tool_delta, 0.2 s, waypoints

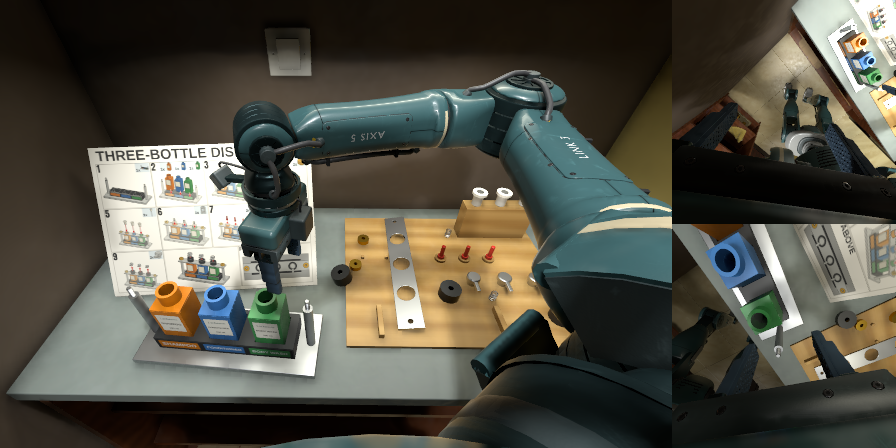R -77 360 314, 0 100 1, 27 -1 96, 67. L -381 8 17, 0 100 0, 82 0 58, 110. Base. Head -35 41. Camera 549, 0 66 75, 100 0 0

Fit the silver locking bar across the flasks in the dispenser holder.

R458550507500500537501 L500501500500500500500 B500500500 E501500
